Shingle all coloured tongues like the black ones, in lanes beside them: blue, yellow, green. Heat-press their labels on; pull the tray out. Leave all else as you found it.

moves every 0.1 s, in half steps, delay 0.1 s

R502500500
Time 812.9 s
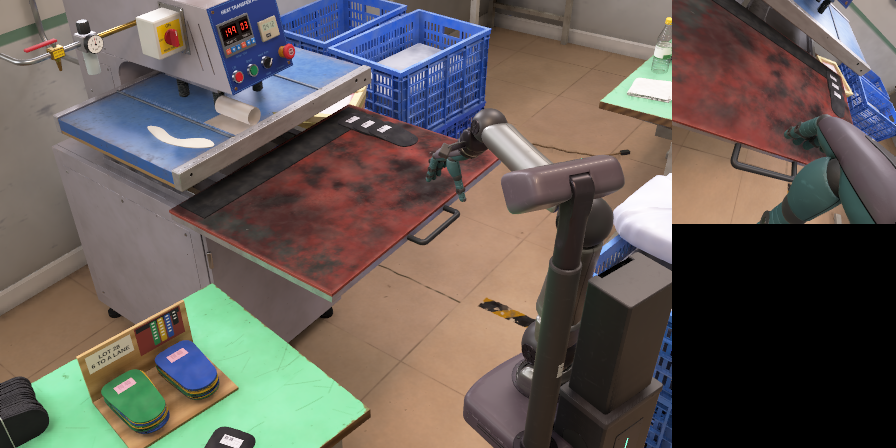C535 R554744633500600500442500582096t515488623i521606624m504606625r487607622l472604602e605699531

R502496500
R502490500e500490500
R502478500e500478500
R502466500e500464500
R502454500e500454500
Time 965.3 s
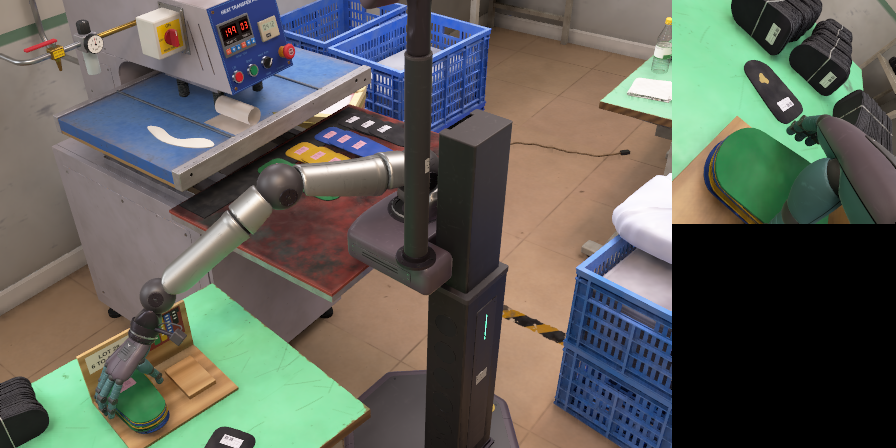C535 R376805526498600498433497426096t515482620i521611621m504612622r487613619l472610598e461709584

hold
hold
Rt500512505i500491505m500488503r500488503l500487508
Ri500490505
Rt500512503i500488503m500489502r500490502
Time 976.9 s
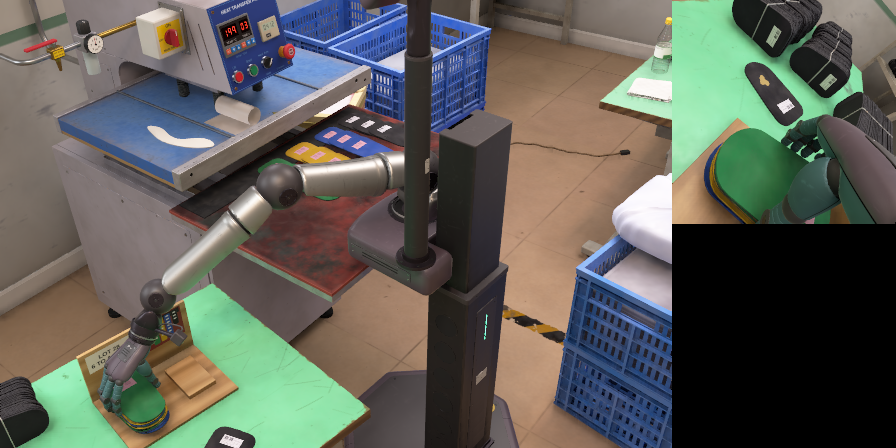C535 R376805525498600497433496425089t515489624i521593626m504593625r488593622l472589609e461709585

R509394494
R511372496
R518360507
R525362524502498502500e543400510
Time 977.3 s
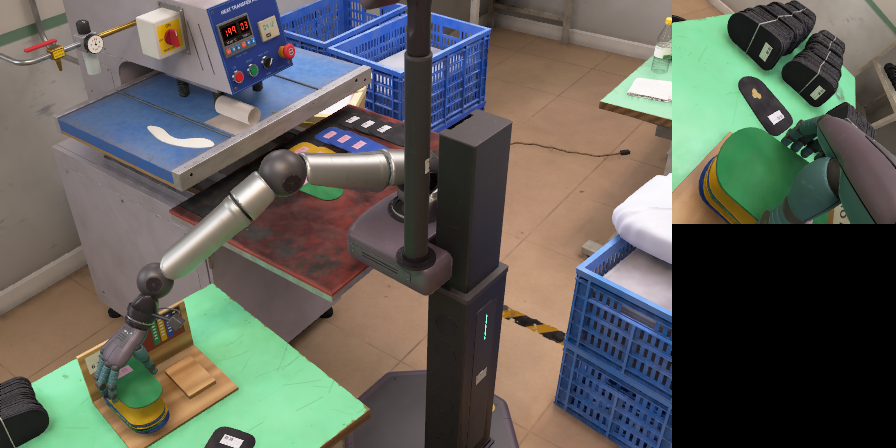C535 R377791524498600497433496425089t515489624i521593625m504593625r488593622l472588609e464699585

R542392557
R556426589
R566462617502498500500
R571482629
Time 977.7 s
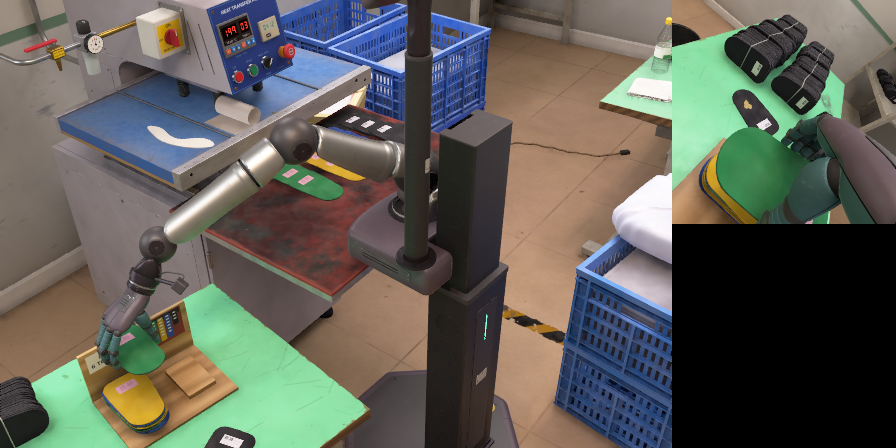C535 R382772531497600498434496425089t515489624i521593625m504593625r488593622l472588609e470681589

R573494632502496500500
R575498632
R575498632502496500500e529442606
R575498632502496502500e533448606
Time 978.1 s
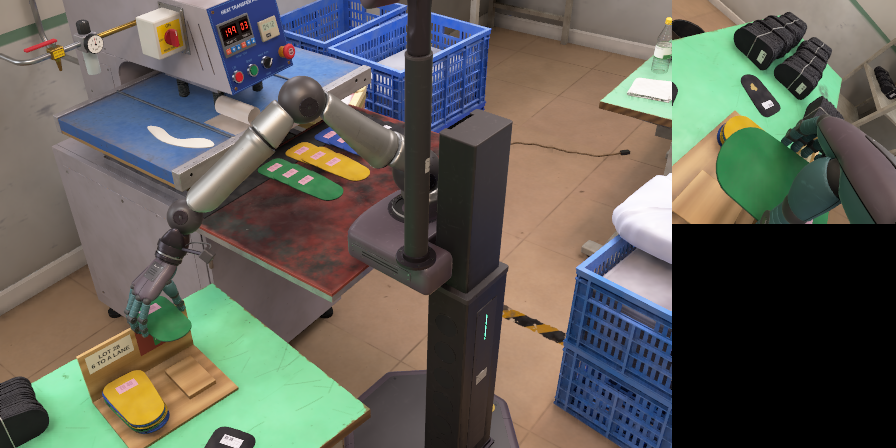C535 R393770552497600498435497424089t515489624i521593625m504593625r488593622l472588609e475667606

R575498632e537456605
R577498631502496500500e540462606
R577500631e545466603
R579500631502496500500e551470600
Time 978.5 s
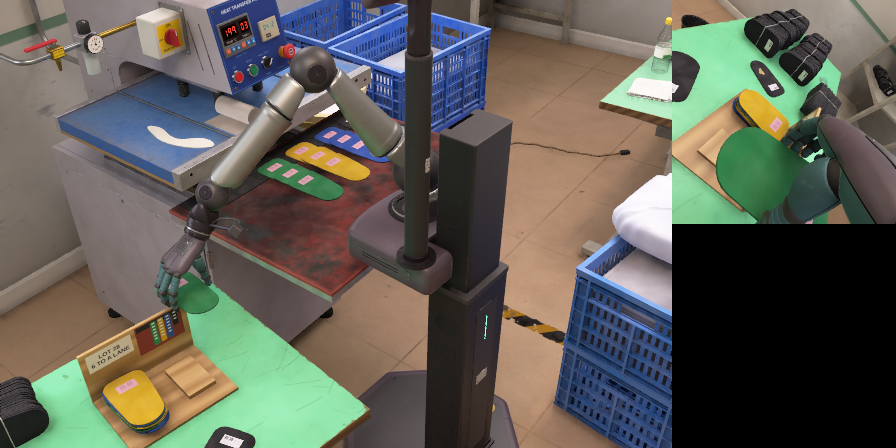C535 R405770573496600499436497423089t515489624i521593625m504593625r488593622l472588609e481659624

R579500629e556474595
R579498629502496502500e560476588
R579498629
R581498629
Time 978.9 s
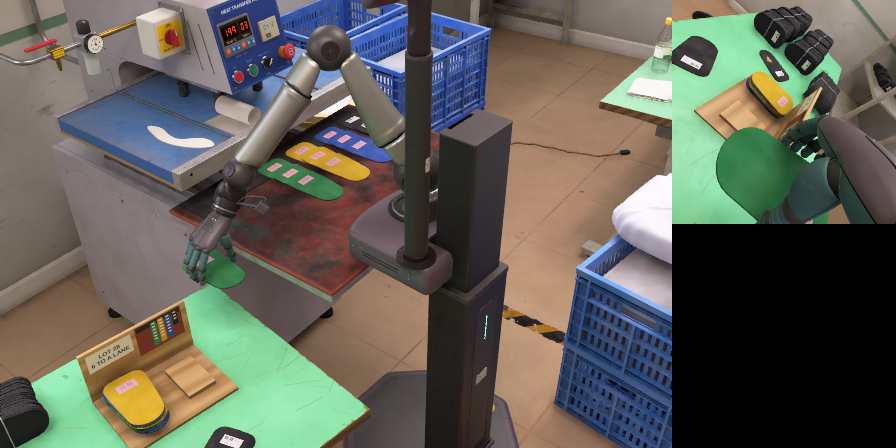C535 R417770594495600500438497422089t515489624i521593625m504593625r488593622l472588609e490655641

R581500629502498500500
R582500626502496500500
R582500626e571482539
R584500626e569482529
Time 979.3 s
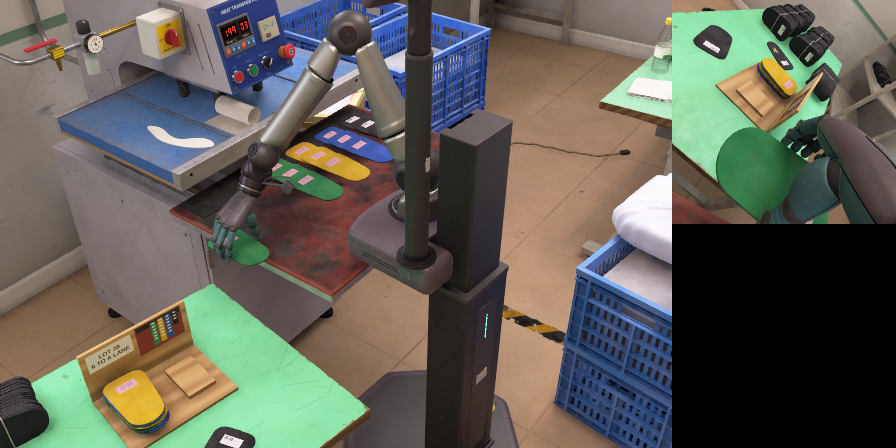C535 R430770615495600501439497421089t515489624i521593625m504593625r488593622l472588609e501652652

R584498626502498500500e567484521
R586498626e565486518
R588498623502496500500e560488515
R590500623e553492512
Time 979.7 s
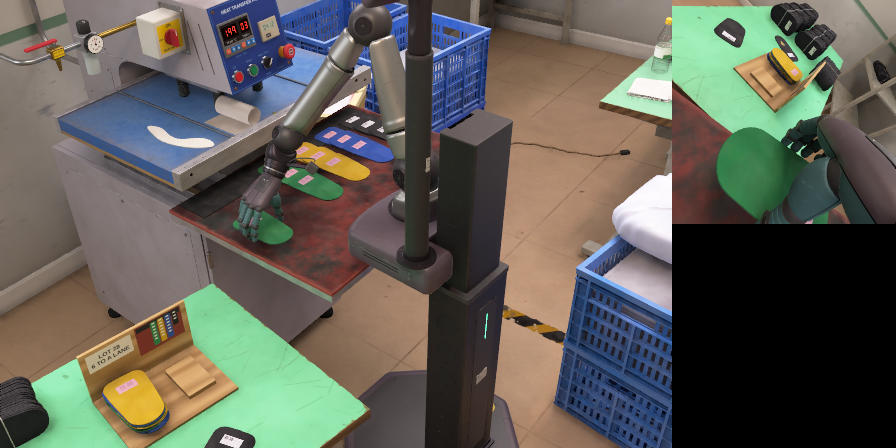C535 R443770635494600501440498420089t515489624i521593625m504593625r488593622l472588609e513649657

R591500620502496502500e549494513
R591500620
R593500620
R595498618502498500500
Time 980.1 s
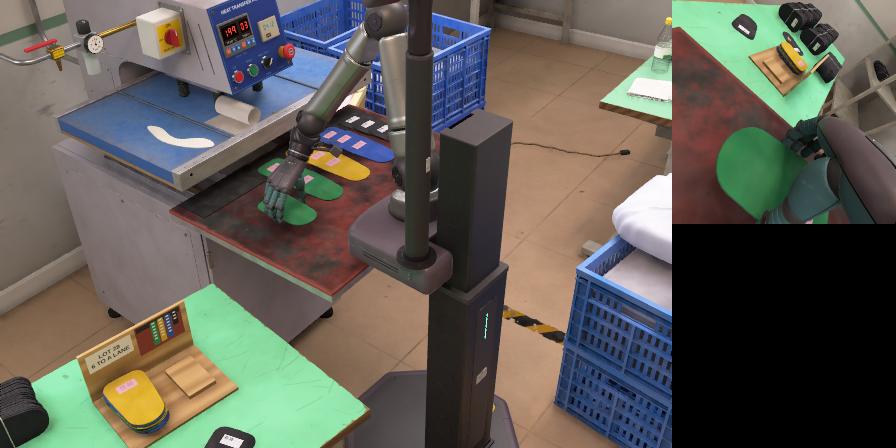C535 R457770654493600502442498419089t515489624i521593625m504593625r488593622l472588609e521648659

R597500617502496500500
R598502613
R598510611
R592524604
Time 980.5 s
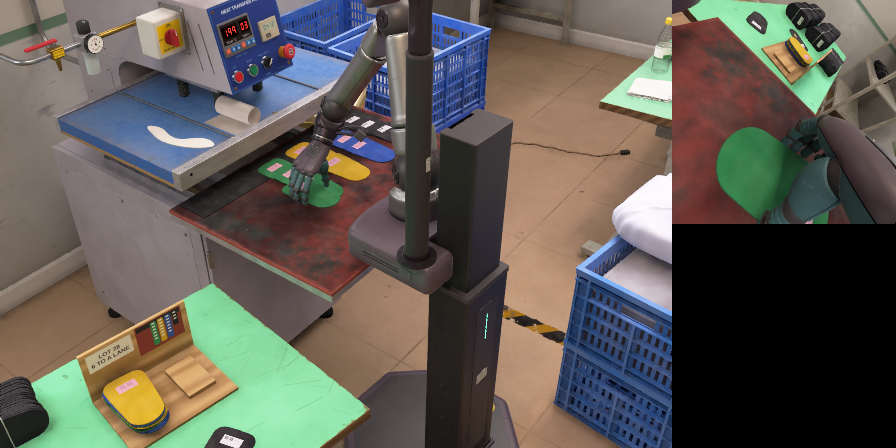C535 R472770673493600503443498418089t515489624i521593625m504593625r488593622l472588609e528648663

R567544580
R539560551
R513558526
R502542512
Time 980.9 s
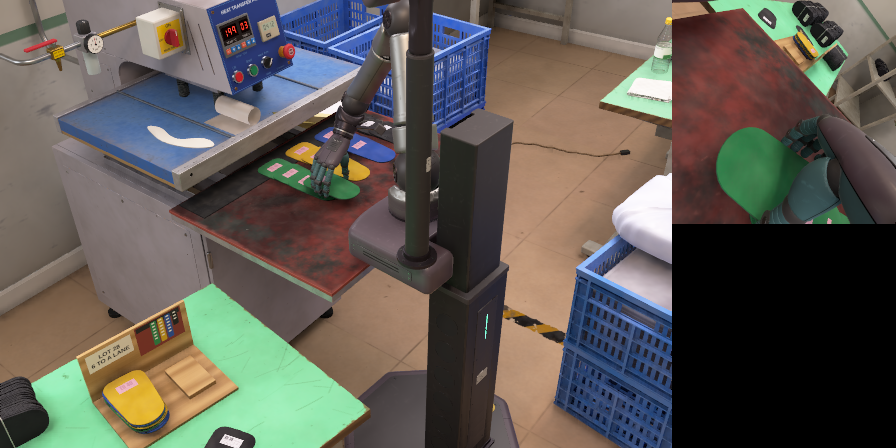C535 R484776688493600502443498418089t515489624i521593625m504593625r488593622l472588609e531653671

R499522504
hold
hold
hold
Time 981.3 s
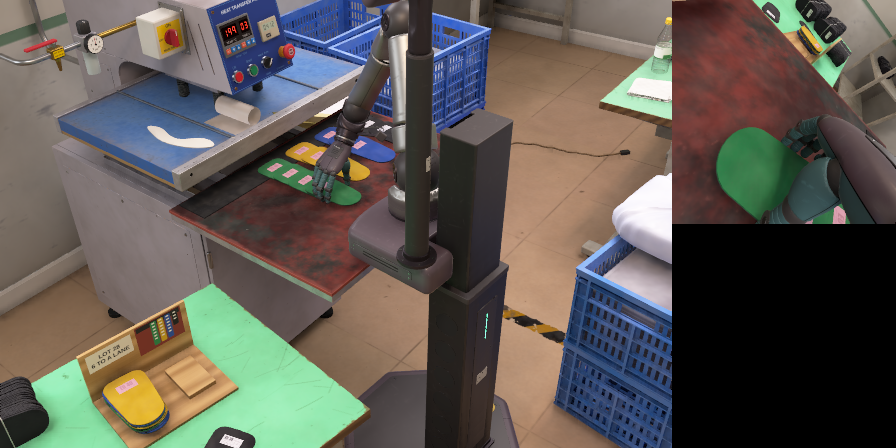C535 R484782689493600503443498418089t515489624i521593625m504593625r488593622l472588609e530656676

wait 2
R501500496
R499500496
R499500496
hold
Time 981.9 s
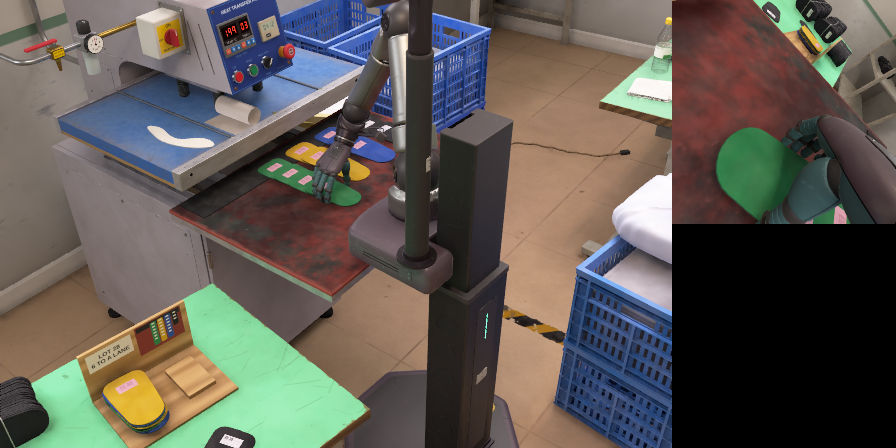C535 R484782689493600503443499418089t515489624i521593625m504593625r488593622l472588609e530656676

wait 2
Rt500503501i500498500m500499500
Rt501500500i500500501m500499500
Rt500498499i500502500m500502500r500502500l500502500
Rt500496498i500504500m500505500r500505500
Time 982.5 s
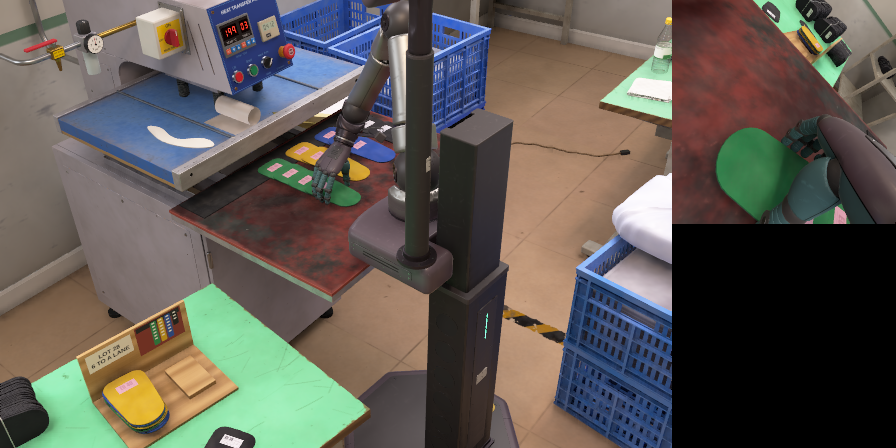C535 R484782689493600503443499418090t515488623i521593626m504593625r488593622l472588609e530657676

Rt499491495i500513498m500518498r500513499l500511495
R502498498t496489494i500517496m500517497r500518497l500518490
Rt500495497l500517491
Rt501502501r500507498l499513492
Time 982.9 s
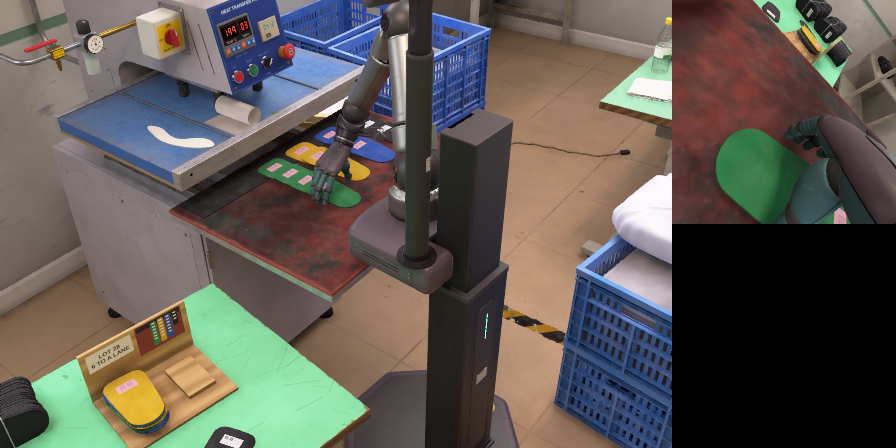C535 R484782689493600503443499418096t513479618i521608623m504610623r488609620l473600604e530657676

R502492498t503504502l499506496
R504484497l499503498
R502464491t500501501e499478465
R498442480t499500500e499464445
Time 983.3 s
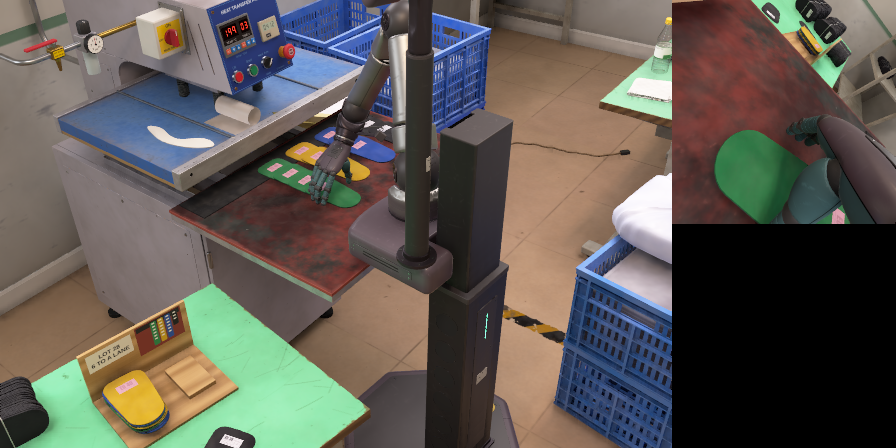C535 R484780689493600503443499418096t516482620i521612622m504612622r488612619l472608600e530656675

R477436458l500501499
R449450431500502500500
R424472407
R412488395500504498500l499503498
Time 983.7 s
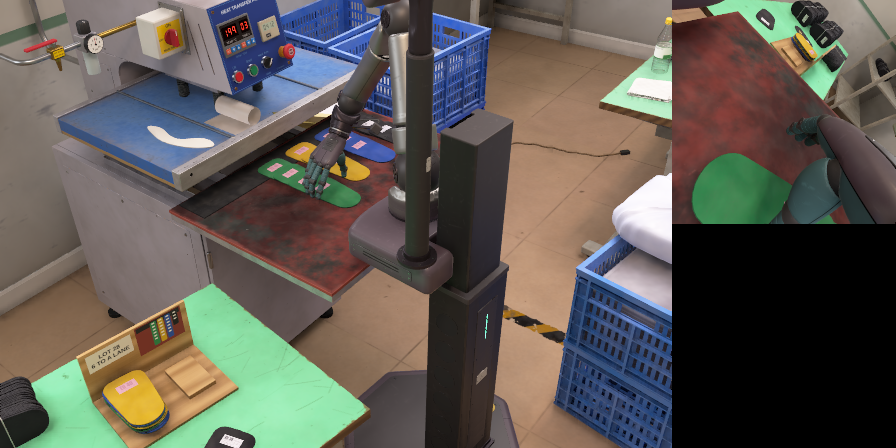C535 R479772682493600503443499418096t515482620i521612622m504612622r488612619l472607600e530650666

R409496390
R410500385
R409500383498502500500l500500499
R413500381498504500500l501499500
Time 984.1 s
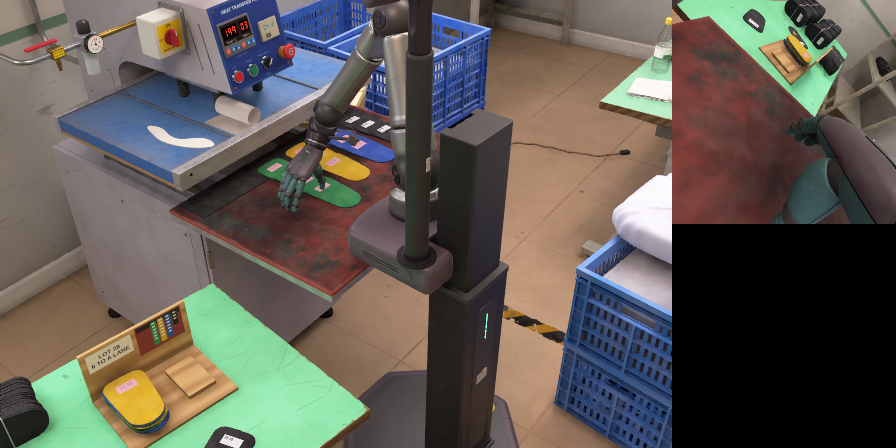C535 R464771664495600503442500419096t515482620i521612622m504612622r488612619l471611598e525648661

R415500380
R417502378
R417500378498502500500
R418500378498504500500e439510480
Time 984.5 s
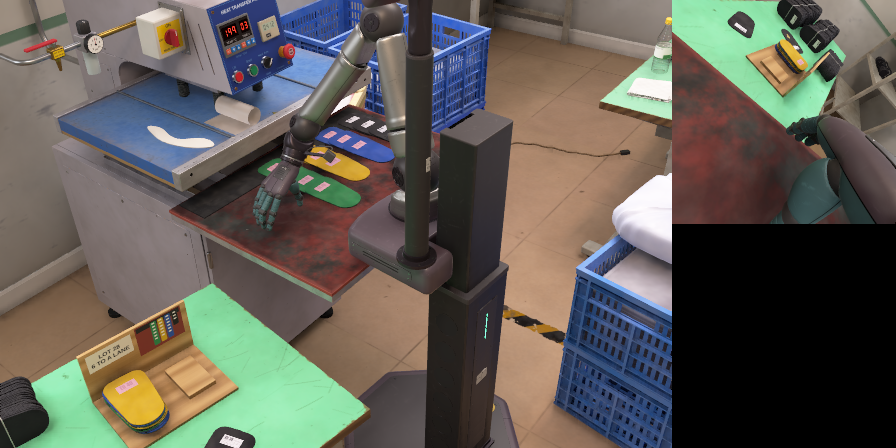C535 R450772645495600503440499420096t515482620i521612622m504612622r488612619l472609598e518649659

R420500377
R424500374500504500500
R424500374500502500500
R426500374500502500500
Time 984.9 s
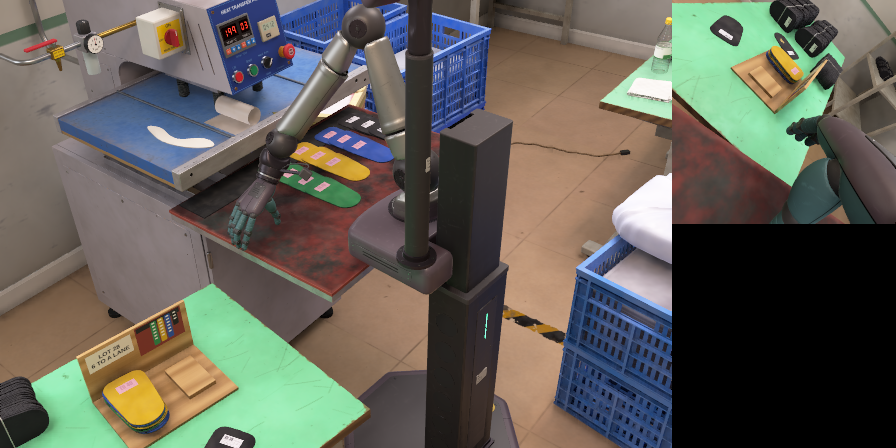C535 R437772626496600502439499421096t515482620i521612622m504612622r488612619l472609598e508650656

R426500374498502500500
R428500372498504500500
R428500372
R429498371498504500500
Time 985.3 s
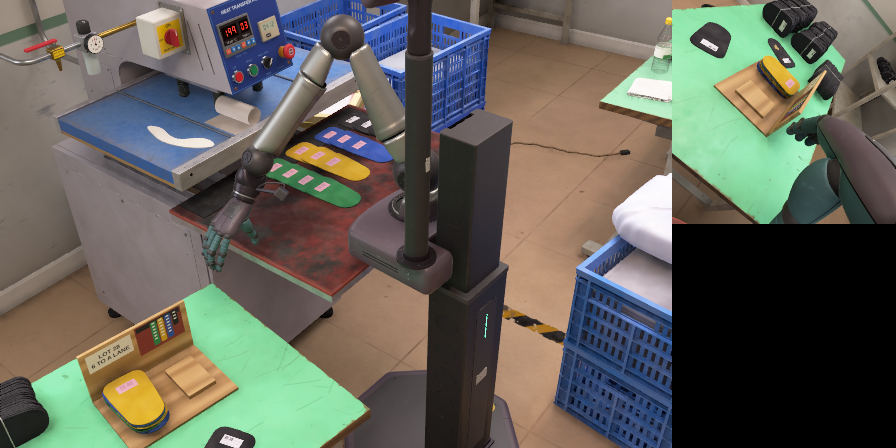C535 R424772606497600502437500422096t515482620i521612622m504612622r488612619l472609598e496653648

R430498373
R431498371e445524397
R431500371500502500500
R431500369500504500500
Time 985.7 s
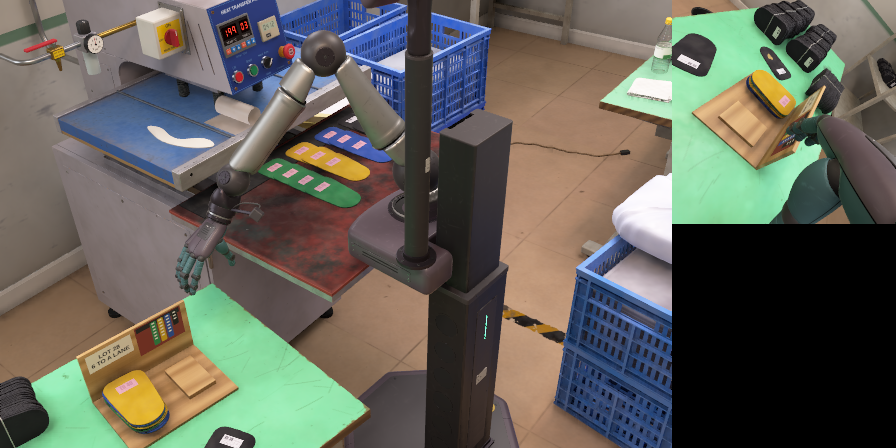C535 R412773585498600501436499423096t515482620i521612622m504612622r488612619l472609598e485657635

R433500371
R435498370498504500500
R435498370
R435498368498502500500
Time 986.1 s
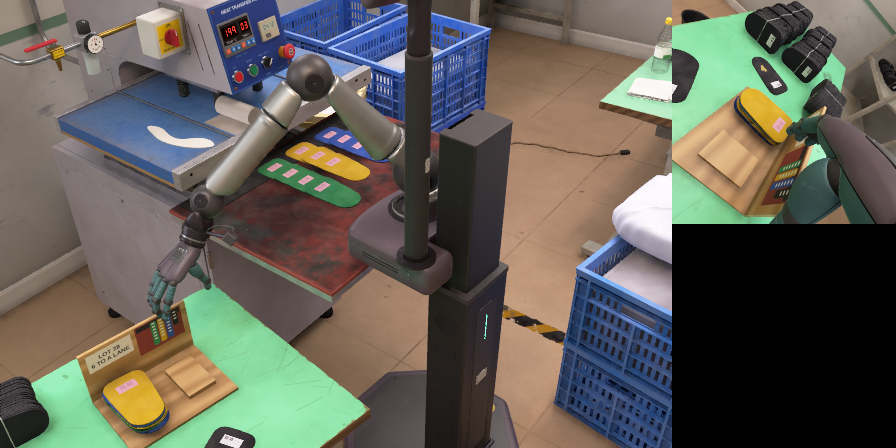C535 R400773564499600501435500424096t515482620i521612622m504612622r488612619l472609598e478662616

R435506370500502500500
R438518372500504500500
R446542391
R457570417498504500500e463594426
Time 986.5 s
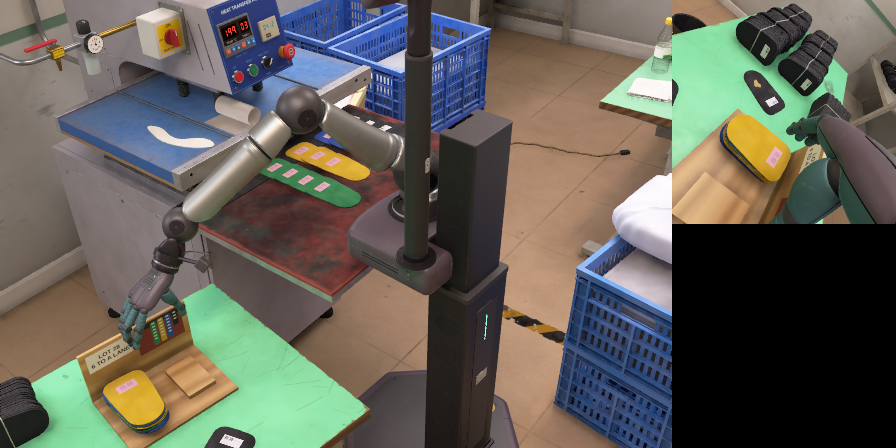C535 R389775544499600501434500425096t515482620i521612622m504612622r488612619l472609598e473672599

R470584451
R483582477
R493560493498502500500
R498534500
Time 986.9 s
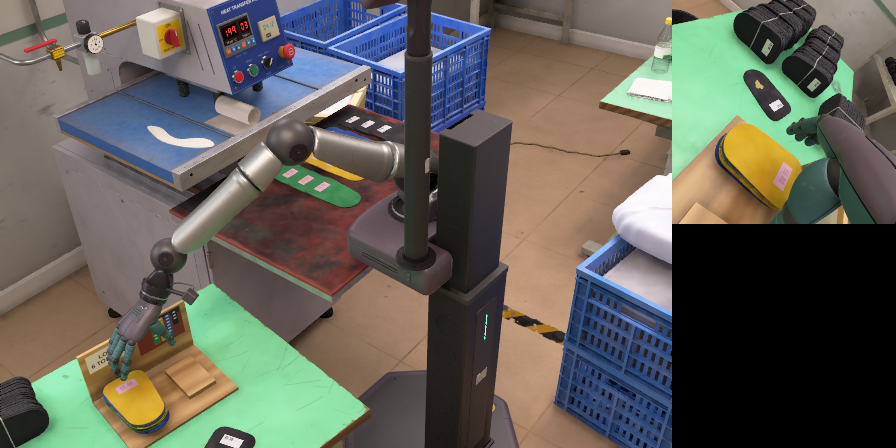C535 R384787535500600500433500426096t515482620i521612622m504612622r488612619l472609598e468685590

hold
hold
hold
hold
hold
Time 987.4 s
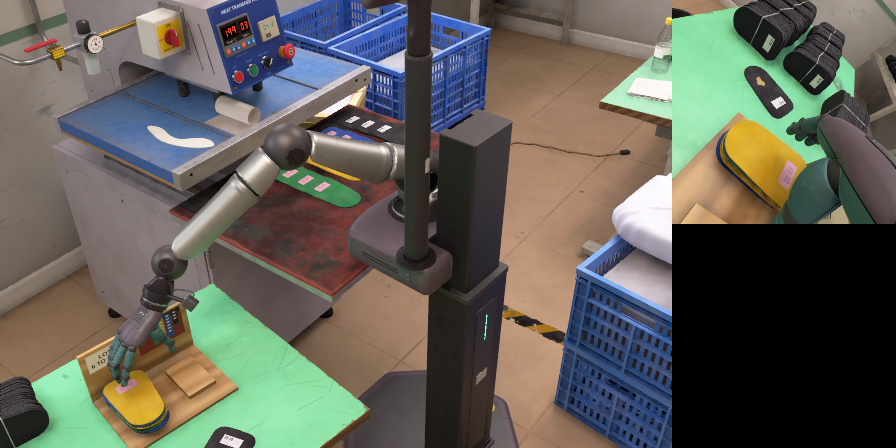C535 R384790535500600500432500426096t515482620i521612622m504612622r488612619l472609598e466688590

R504498501
R505498503
hold
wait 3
R494508491500502500500
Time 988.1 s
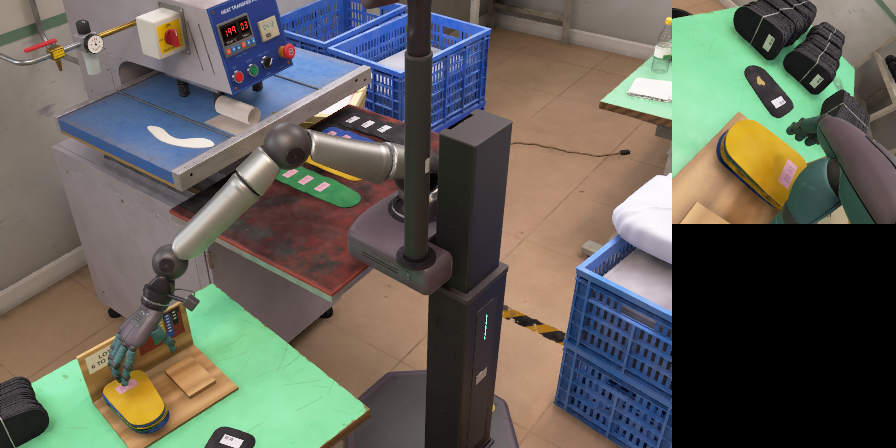C535 R384790535500600500432500426096t515482620i521612622m504612622r488612619l472609598e466688590

R486522478498504502500
R469542459498506502500
R459556447498506502500
R462566451498506502500
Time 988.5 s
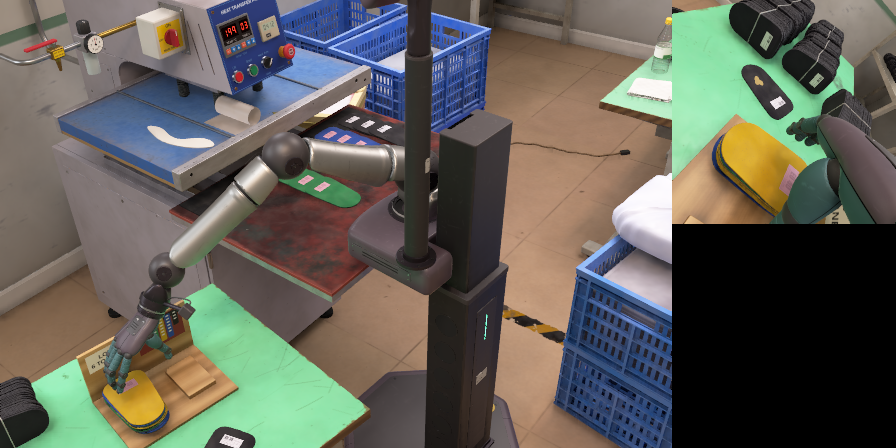C535 R381794532499600499431499428096t515482620i521612622m504612622r488612619l472609598e465692588

R472568461498506502500
R486556478497506505500
R496540489497506505500
R500522498
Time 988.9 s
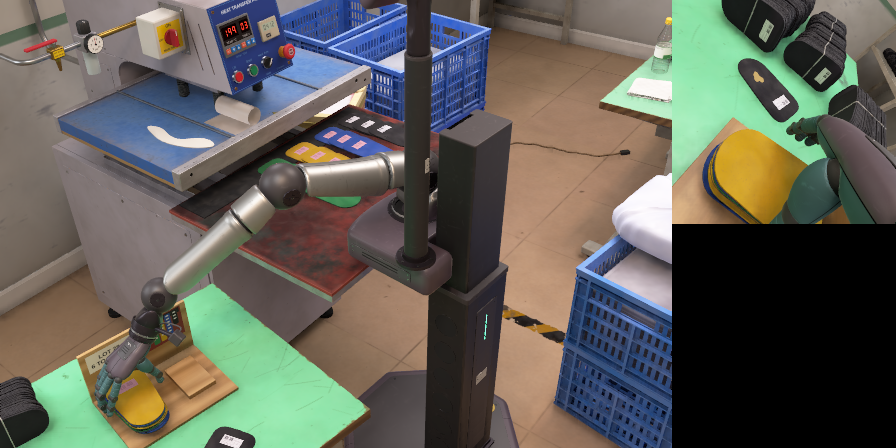C535 R376805525498600499428498430096t515482620i521612622m504612622r488612619l472609598e463707582

hold
hold
hold
hold
Rt500511505i500485504m500487503r500487503l500490507
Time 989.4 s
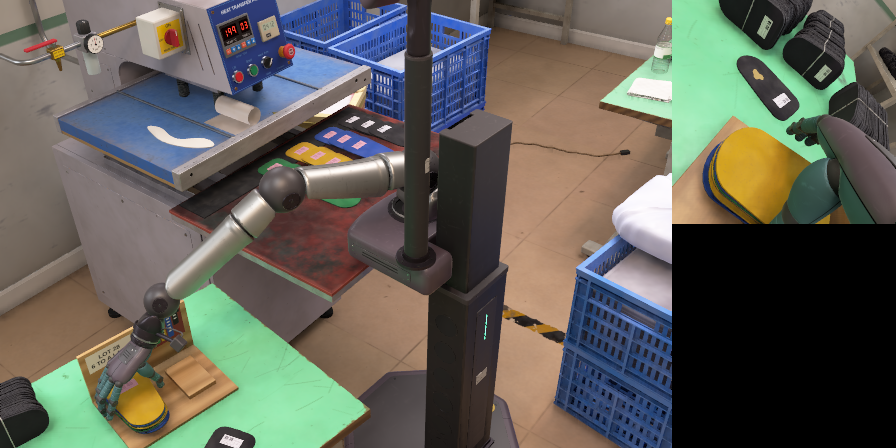C535 R376807525497600498427496431096t515482620i521612622m504612622r488612619l472609598e462709582

hold
Rt500511504m500489502l500491506
Rt500509501i500490500m500488500r500487500l500493503
Rt500496499i500498500m500488500r500488500l500491504
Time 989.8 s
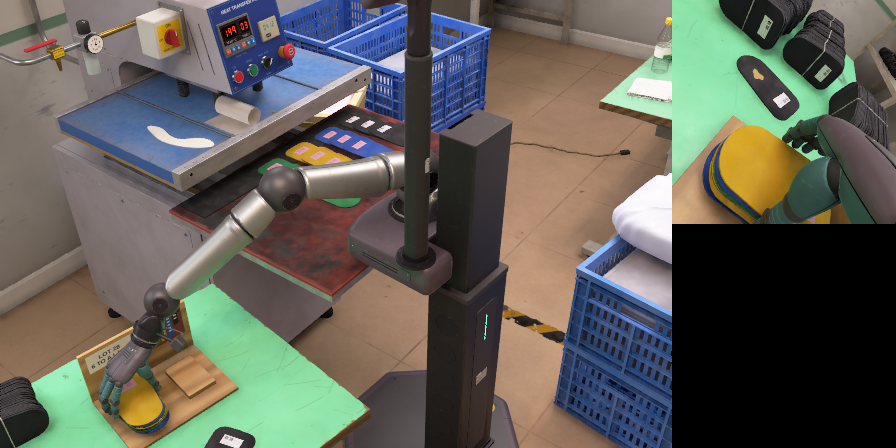C535 R376807525497600498427496431091t515492624i521598625m504599625r488600622l472599605e462709582

Rm500498500r500494500l500495502
Rt500502501i500499501m500503501r500500501
Rm500504500r500501500
Rt500506502i500497500m500499500l500499501
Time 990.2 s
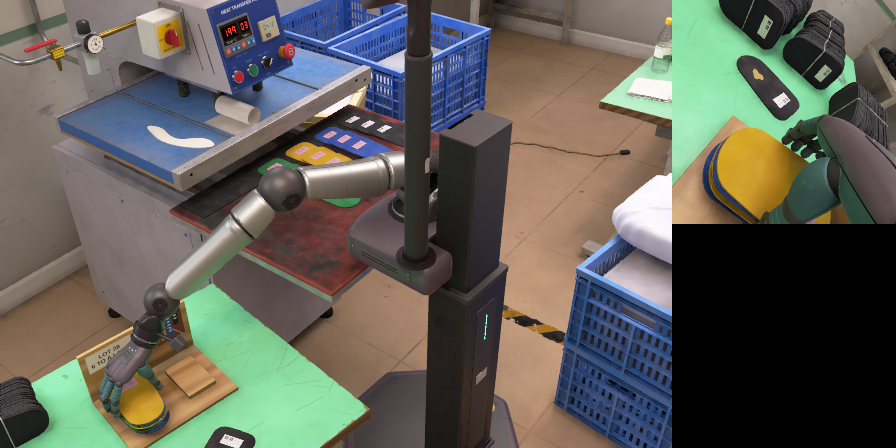C535 R376807525497600498427496431092t515488623i521595626m504596626r488593622l472593608e462709582

Rm500498500r500501500
R504494501i500497500r500499500
R504486499m500499500l500498501
R504466499r500500499
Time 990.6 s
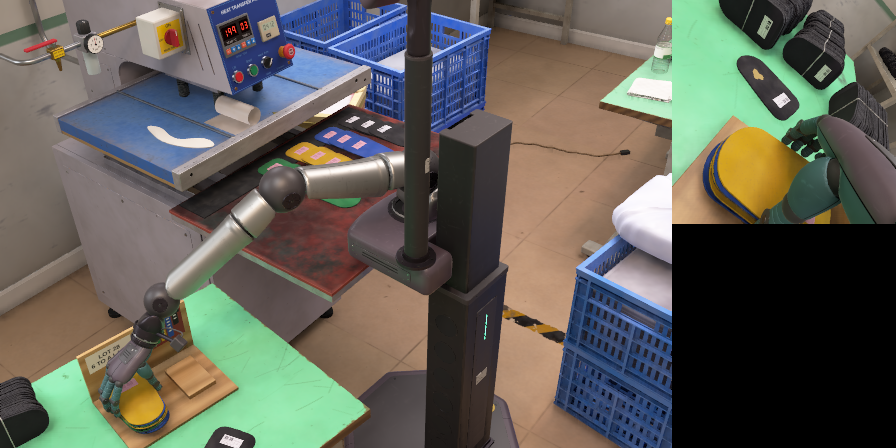C535 R376807525497600498427497431090t515490624i521594625m504595626r487593622l472590609e462709582

R505442497i500497500
R507410495m500498500r500499500
R509384494
R512364498e535420493
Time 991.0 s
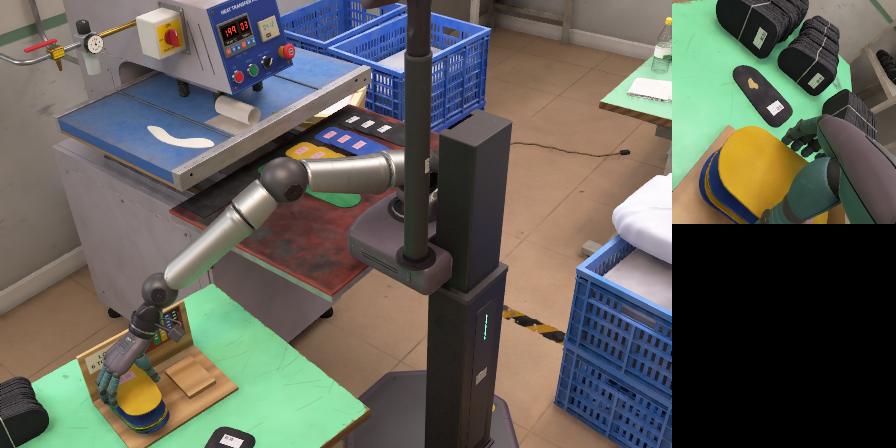C535 R376797525497600498427496431090t515490624i521594625m504595625r487593621l472590609e464704582

R518358507
R529372531
R542402567500498500500
R554436599502496500500
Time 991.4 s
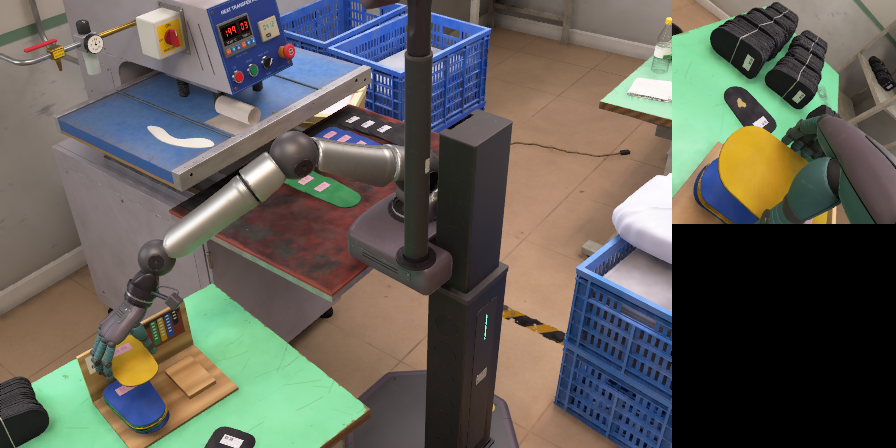C535 R379776526497600498427496431090t515490624i521594625m504595626r488592621l472590609e470689582

R563466620
R566486628502496500500
R569496631502496500500
R569498633502494500500e521438606
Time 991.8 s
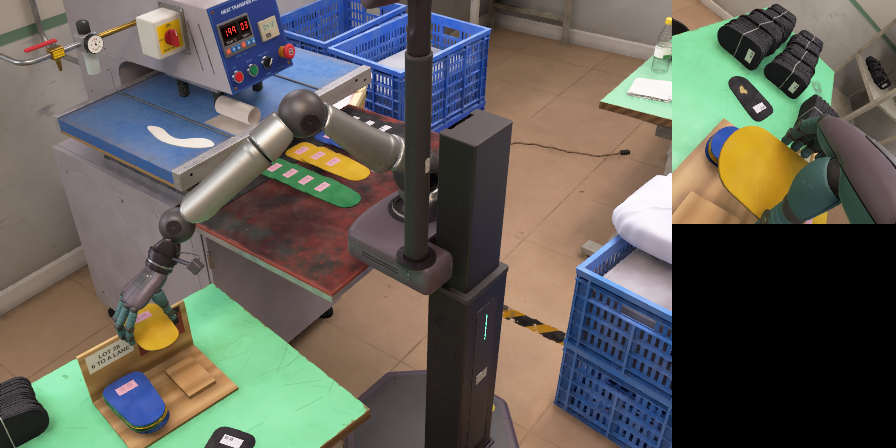C535 R388770545497600498429496430090t515490624i521594625m504595626r488592621l472590609e475672595

R571498633e523444607
R573498630502496500500e528452609
R575498630502496500500e531458612
R574500628502496500500e534464611
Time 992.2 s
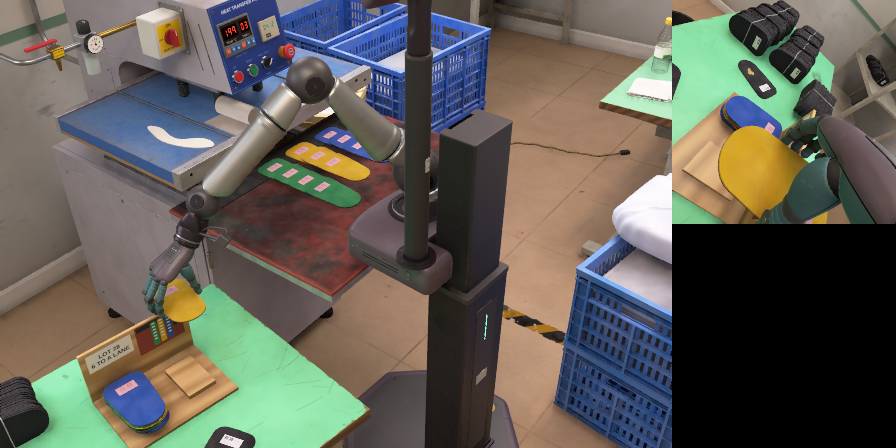C535 R399770566496600499430497428090t515489624i521594625m504595626r488592621l472590609e478662614

R574498628502494500500e540468608
R576500628e545472605
R578498627500494500500e552476600
R580500627
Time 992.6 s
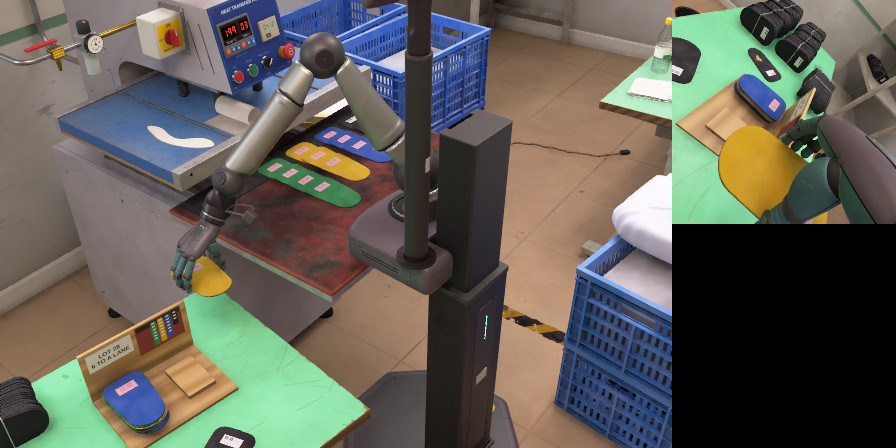C535 R411770587496600500432497426090t515489624i521594625m504595626r488592621l472590609e485656632

R580498627502496502500
R580500627502496502500
R582498624
R582500624502496500500e572482553
